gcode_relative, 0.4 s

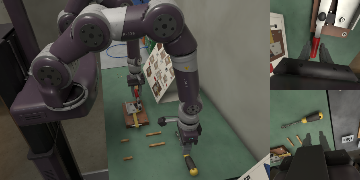R 440 -257 134, 1 0 -100, -12 -99 0, 29. L 333 225 48, 0 -1 -100, -100 -1 0, 31. Base. Camera 213 -693 758, 10 80 -59, 99 -16 -6

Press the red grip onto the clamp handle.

T2 G91 G1 X-25.3 Y-11.8 Z65.2 A-0.1 B0.9 C0.0 S79.4
